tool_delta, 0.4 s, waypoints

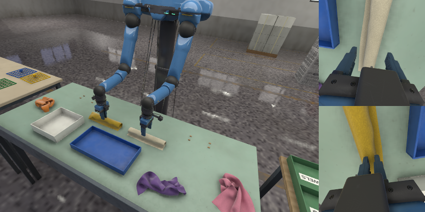R -356 770 892, 0 100 -1, -43 0 -90, 14. L -29 740 746, 0 100 0, 43 0 90, 70. Base. Camera 824, 5 58 81, 100 -8 0

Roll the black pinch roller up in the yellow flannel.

R500518501500500500500 L500500500 B500500500
